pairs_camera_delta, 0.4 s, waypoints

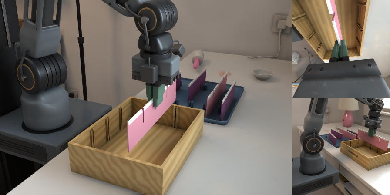R 22 3 735, 0 91 41, 91 17 -38, 3. Base. Camera 440, 0 -92 -39

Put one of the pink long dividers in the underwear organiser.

position x=+3 y=+5 z=-1 rotation rx=+0.0 ry=+0.3 rz=-0.7 grip=-3 | base forward=+0 left=+0 turn_left=+0.0
